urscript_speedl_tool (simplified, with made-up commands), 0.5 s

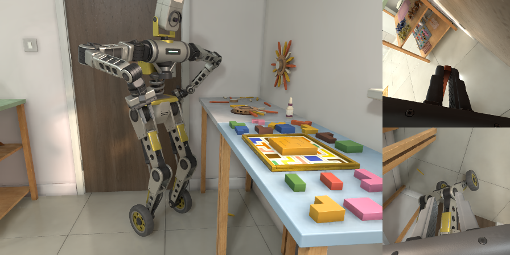R -180 252 1098, 21 92 34, -82 35 -45, 28. L -187 345 2032, -87 49 -6, 41 77 49, 9. Base. Camera 1145, 0 26 97, 100 0 0

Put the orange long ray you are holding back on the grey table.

right: speedl(in_tool([0.000, 0.000, 0.000, 0.00, 0.00, 0.00]), a=5)
right: rq_move(190)
left: speedl(in_tool([0.087, -0.172, -0.065, 0.30, 0.15, 0.00]), a=5)
left: rq_move(240)
set_base([0.000, 0.000, 0.000])
